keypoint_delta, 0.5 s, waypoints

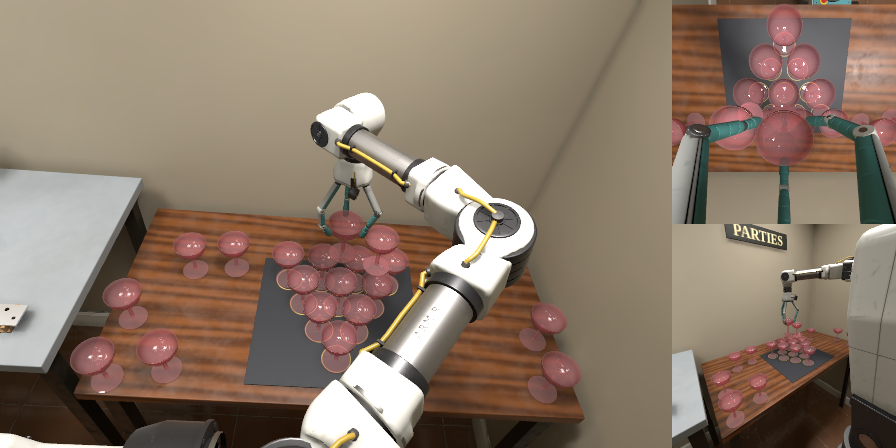R 78 723 728, 0 100 0, -86 0 52, 75, tips 0 -43 199, 38 22 199, -38 22 199. Base. Camera 1733, 5 70 71, 100 -7 0

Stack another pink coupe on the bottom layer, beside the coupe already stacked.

R500540499487501508512501493t500504499i495497499m505497499 B500500500
